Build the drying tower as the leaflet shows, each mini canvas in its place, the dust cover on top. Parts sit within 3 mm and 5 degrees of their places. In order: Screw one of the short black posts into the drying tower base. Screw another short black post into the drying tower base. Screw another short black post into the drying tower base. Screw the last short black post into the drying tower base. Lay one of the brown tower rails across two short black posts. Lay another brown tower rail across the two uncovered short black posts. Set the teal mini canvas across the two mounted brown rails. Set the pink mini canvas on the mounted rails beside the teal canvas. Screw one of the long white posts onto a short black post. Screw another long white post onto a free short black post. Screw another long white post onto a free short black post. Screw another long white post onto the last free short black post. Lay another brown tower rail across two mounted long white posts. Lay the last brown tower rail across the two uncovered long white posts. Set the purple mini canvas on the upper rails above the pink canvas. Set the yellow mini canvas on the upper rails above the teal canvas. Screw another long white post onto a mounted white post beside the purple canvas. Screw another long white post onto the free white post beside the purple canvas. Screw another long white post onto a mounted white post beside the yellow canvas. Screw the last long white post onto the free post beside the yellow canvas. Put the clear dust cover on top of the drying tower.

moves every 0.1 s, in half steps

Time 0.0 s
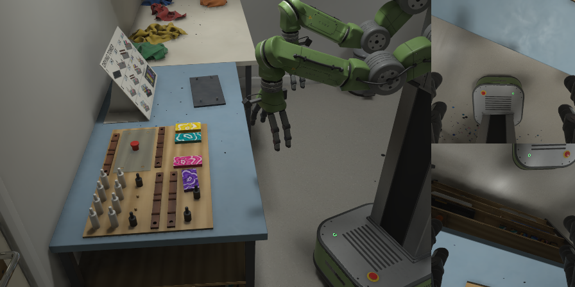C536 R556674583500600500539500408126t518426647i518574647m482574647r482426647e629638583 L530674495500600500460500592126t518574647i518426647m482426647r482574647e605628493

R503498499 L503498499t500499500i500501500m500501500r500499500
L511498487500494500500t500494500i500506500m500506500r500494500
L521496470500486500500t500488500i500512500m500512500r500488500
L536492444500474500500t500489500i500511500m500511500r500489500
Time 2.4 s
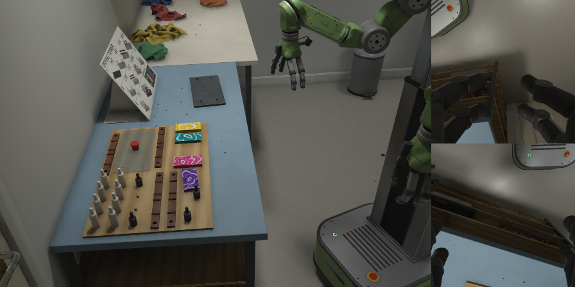C536 R556674583500600500539500408126t518426647i518574647m482574647r482426647e628638583 L598665415489599502483500401036t518526646i518475646m482475646r482525646e649629471

L568492455500426500500e521504497
L568490455499426502500e520506496
L568492460499426502500
L570492460499424502500
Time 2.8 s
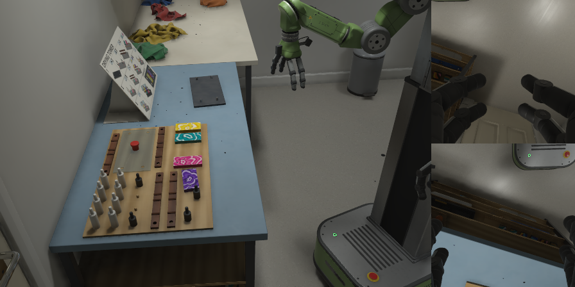C536 R556674583500600500540500408126t518426647i518574647m482574647r482426647e628638583 L613663404488599495542501409037t518527646i518474646m482474646r482526646e654630471

L570492460499424502500
L572492461497426501500
L571492463497426501500e515500496
L572492466497426501500
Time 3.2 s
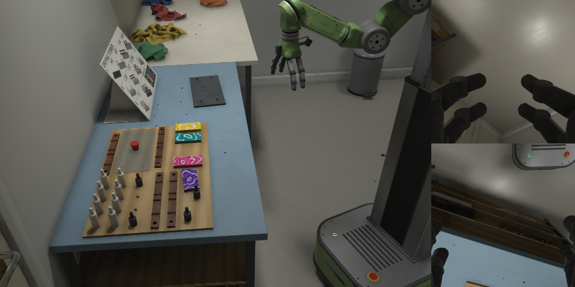C536 R556674583500600500539500408126t518426647i518574647m482574647r482426647e628638583 L626662397491599489579501439037t518527646i518474646m482474646r482526646e657632469

L574492467497424501500
L574492467497424501500
L574490467496426498500
L575492469496426498500
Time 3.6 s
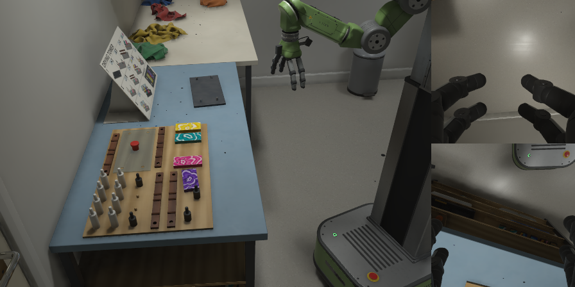C536 R556674583500600500539500408126t518426647i518574647m482574647r482426647e628638583 L643660389499599484600500494037t518527646i518474646m482474646r482526646e659633466

L578492471496424498500e510492483
L580492472496424498500e513490477
L579492474496426498500e513492473
L581492475496426498500e515490469
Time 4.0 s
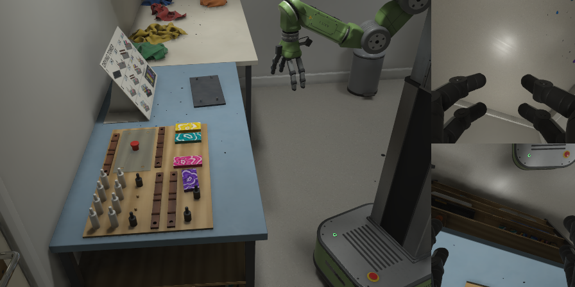C536 R556674583500600500539500408126t518426647i518574647m482574647r482426647e628638583 L660659382508598484588500547037t518527646i518474646m482474646r482526646e662632462

L584490474497426496500e515482469
L585490474497426496500e517482464
L589490476497424496500e519476465
L590490479497424496500
